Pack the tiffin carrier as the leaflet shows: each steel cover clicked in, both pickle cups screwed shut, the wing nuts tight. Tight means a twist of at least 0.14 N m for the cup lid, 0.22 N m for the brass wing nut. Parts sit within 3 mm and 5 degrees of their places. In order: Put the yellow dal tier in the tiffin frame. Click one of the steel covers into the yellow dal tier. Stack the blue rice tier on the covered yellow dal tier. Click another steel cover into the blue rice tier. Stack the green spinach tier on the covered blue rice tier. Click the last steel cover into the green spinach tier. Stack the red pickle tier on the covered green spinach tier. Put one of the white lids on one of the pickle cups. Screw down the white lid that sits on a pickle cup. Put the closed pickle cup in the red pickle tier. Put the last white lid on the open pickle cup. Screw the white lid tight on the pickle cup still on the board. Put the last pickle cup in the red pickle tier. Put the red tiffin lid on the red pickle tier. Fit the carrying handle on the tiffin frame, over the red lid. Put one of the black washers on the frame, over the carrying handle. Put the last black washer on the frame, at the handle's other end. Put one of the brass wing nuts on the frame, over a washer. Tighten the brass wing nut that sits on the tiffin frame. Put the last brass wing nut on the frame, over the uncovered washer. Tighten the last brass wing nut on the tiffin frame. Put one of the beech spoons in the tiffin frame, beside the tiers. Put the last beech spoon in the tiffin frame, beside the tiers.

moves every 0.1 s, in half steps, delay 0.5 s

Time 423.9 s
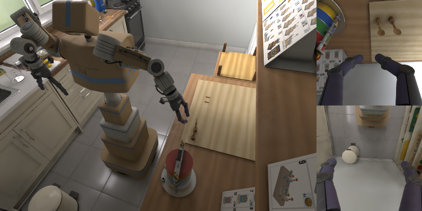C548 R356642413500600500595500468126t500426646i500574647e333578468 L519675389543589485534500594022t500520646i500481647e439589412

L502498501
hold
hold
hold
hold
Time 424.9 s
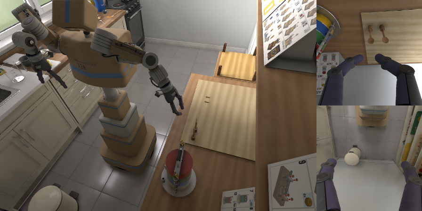C548 R352642423500600500595500468126t500426646i500574647e329577479 L514675399543589485533500594022t500520646i500481647e434589422

L517562501
L521576499
L524582502
L522576502497498500500
L516560503
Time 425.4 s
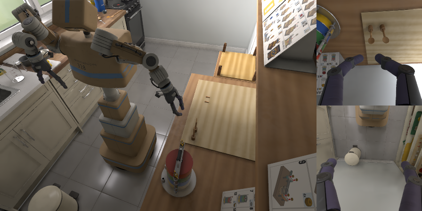C548 R352642423500600500595500468126t500426646i500574647e329577479 L514677398543589485533500594022t500520646i500481647e435590421

L510540503
L503518505
hold
hold
L499496502
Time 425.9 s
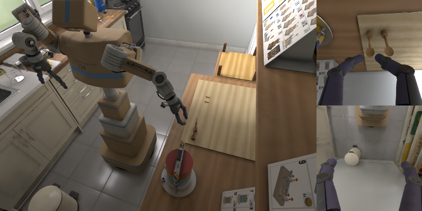C548 R352642423500600500595500468126t500426646i500574647e329578479 L520697398543589485533500594022t500520646i500481646e445602411

L502500501
L510520498
L519540495e525532485
L526548493e534540484
L526542493e534540487
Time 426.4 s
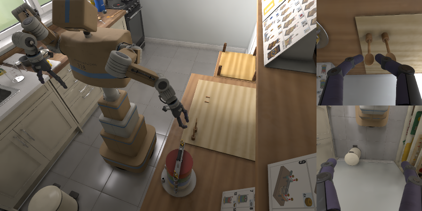C548 R352642423500600500595500468126t500426646i500574647e328577479 L522703398543589485532500595022t500520646i500481646e447606408

L526536493500500500500
L525530495
L521520496
L515510497
L507502501
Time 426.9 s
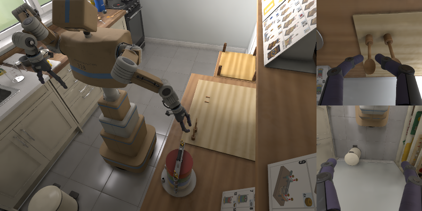C548 R352642423500600500595500468126t500426646i500574647e329578479 L527712396543589485532500595022t500520646i500481646e453612406

hold
hold
Lt500495500i500505500
hold
hold
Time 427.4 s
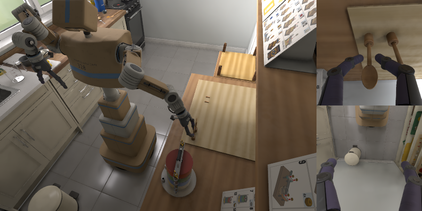C548 R352642423500600500595500468126t500426646i500574647e328577479 L532718394543589485532500595022t500520646i500481646e459619404

Lt500495500i500505500
Lt500496500i500505500
Lt500496500i500505500
Lt500495500i500505500
Lt500498499i500504498
Lt500494497i500510495
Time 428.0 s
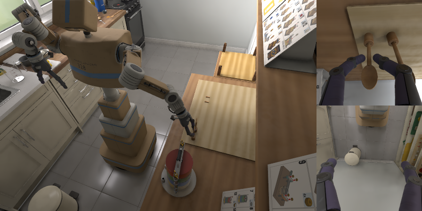C548 R352642423500600500595500468126t500426646i500574647e328577479 L532718394543589485532500595013t500515646i500485647e459620404

Lt500490495i500516492
Lt500489495i500516492
Lt500489495i500516493
Lt500489495i500517492
hold
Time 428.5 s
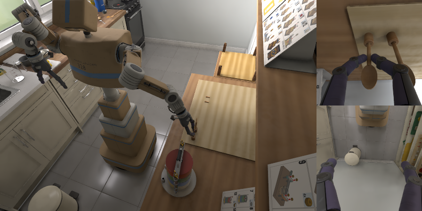C548 R352642423500600500595500468126t500426646i500574647e328577479 L532718394543589485532500595006t500511646i500489647e459620404

Lt500488495
Li500518492
hold
L499494502
L499476502
L497458503500498500500
L493444505500496500500
L484442507500494500500
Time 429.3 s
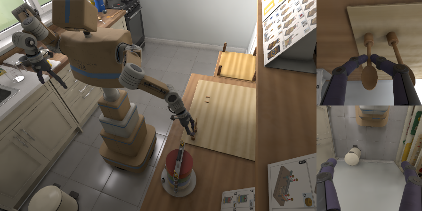C548 R352642423500600500595500468126t500426646i500574647e328577479 L532718394543589485532500595003t500510645i500490646e459620404

L453460516501494498500
L424482526501494498500
L411492530500494500500
L413494530500494500500
L433494525
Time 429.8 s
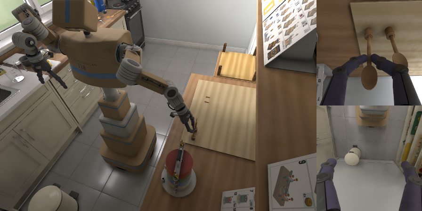C548 R352642423500600500595500468126t500426646i500574647e328577479 L532710394543589486531500595003t500510646i500490646e457614405

L454496519502498501500
L476498511
hold
hold
hold
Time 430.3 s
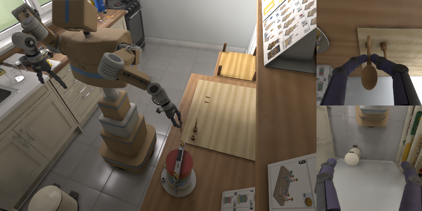C548 R352642423500600500595500468126t500426646i500574647e329578479 L512706400545589488526500597003t500510646i500490646e439609408

hold
B503500500
B508499500
B514499501
B520499501
B526499501
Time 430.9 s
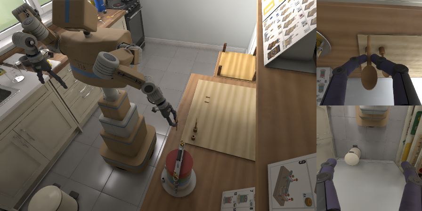C548 R352642423500600500595500468126t500426646i500574647e329578479 L508706402544589489525499597003t500510646i500490646e433608410

B531498501
B534498501
B539497501
B542497501
B544497502
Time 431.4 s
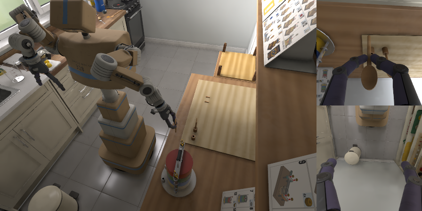C548 R350642418500600500595500468126t500426646i500574647e327578474 L506706397544589489525500597003t500510646i500490646e431608405

B545497502
B545497501
B545498501
B544498502
B543497502
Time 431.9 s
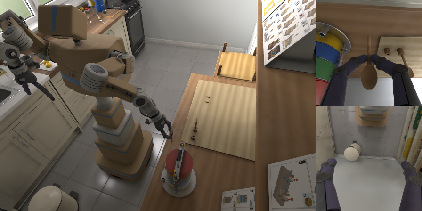C548 R343642400500600500595500468126t500426646i500574647e319578456 L499706380544589489525500597003t500510646i500490646e424608387

B540497501
B537498501
B532498501
B527498501
B522499501
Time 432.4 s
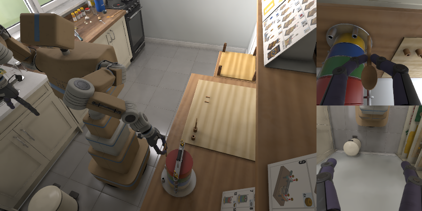C548 R335642378500600500595500469126t500426646i500574647e311577433 L491706359544589490524500597003t500510646i500490646e416608365

B517499501
B511499500
hold
hold
hold
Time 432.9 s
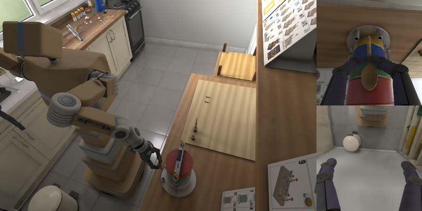C548 R328642360500600500595500469126t500426646i500574647e304577416 L484706342544589490524499597003t500510646i500490646e410608348

hold
hold
L509496489
L519496480500502500500
L523496478
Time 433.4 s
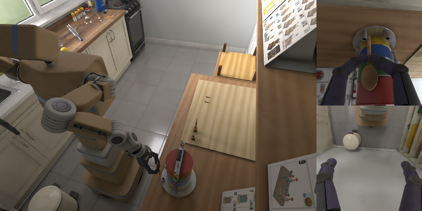C548 R326642355500600500595500469126t500426646i500574647e302577411 L482706337544589490523499597003t500510646i500490646e408608343

L518496484
L509496492498500499500
L503496500
hold
hold
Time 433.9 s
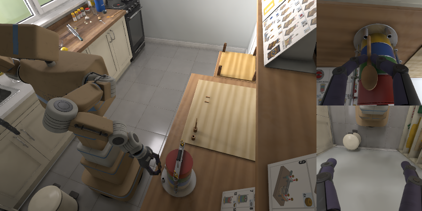C548 R326642355500600500595500469126t500426646i500574647e302578411 L484706335544589490524499597003t500510646i500490646e410609343

R499498504 L497502503
L495506503500498500500
L495508503500496500500
L496506502500496500500
L496504502
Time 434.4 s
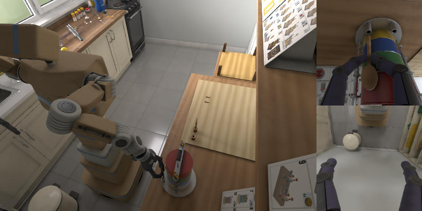C548 R326642355500600500595500469126t500426646i500574647e302577411 L487706332544589489524500597003t500510646i500490646e412609342

hold
hold
hold
L500498503
L500502503
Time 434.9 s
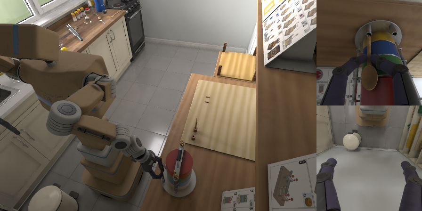C548 R326642355500600500595500469126t500426646i500574647e302578411 L487708332544589490522499598003t500510646i500490646e411611342

L500504503
L499504504
L499502504
L499500504
L499500502
L499502502
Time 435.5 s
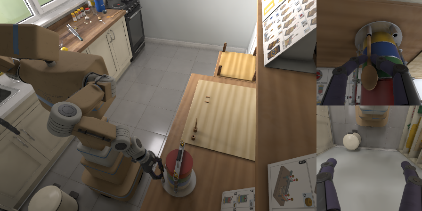C548 R326642355500600500595500469126t500426646i500574647e302577411 L487709332544589491522499598003t500510646i500490646e411612341

L499504504
L499506504
L499506504
L500508503
L500508503
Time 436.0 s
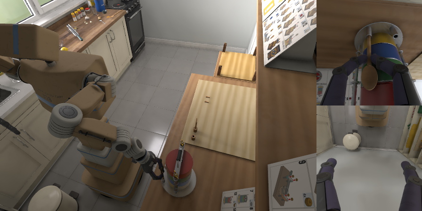C548 R326642355500600500595500469126t500426646i500574647e302577411 L487710332544589491522499598003t500510646i500490646e412613341

L500508503
L499508504
L499508504
L499508502
L499508502
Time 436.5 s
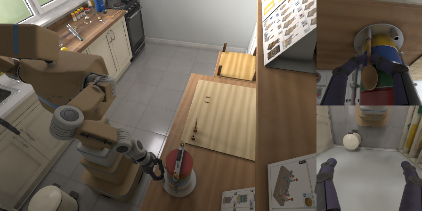C548 R326642355500600500595500469126t500426646i500574647e302577411 L487713332544589491522499598003t500510646i500490646e412615340

L499508504
L499508504
L497508503
L499508502
L499506502
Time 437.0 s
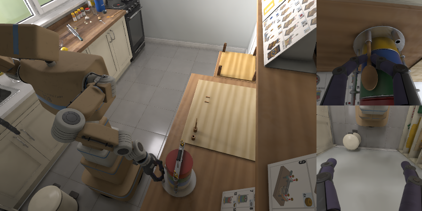C548 R326642355500600500595500469126t500426646i500574647e302577411 L487716332544589491522499598003t500510646i500490646e413618339

hold
hold
hold
hold
hold
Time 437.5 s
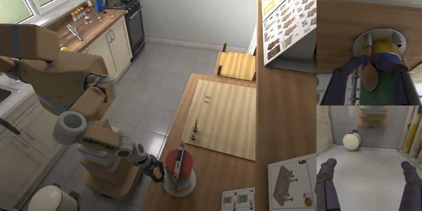C548 R326642355500600500595500469126t500426646i500574647e302577411 L487719332544589491522499598003t500510646i500490646e413620338

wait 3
Lt500493497i500511496
Lt500499499i500502499
Lt500502500i500498500
Lt500504500i500496500
Lt500508500i500492500
Lt500508500i500492500
Li500495500
Lt500502500
L497494503
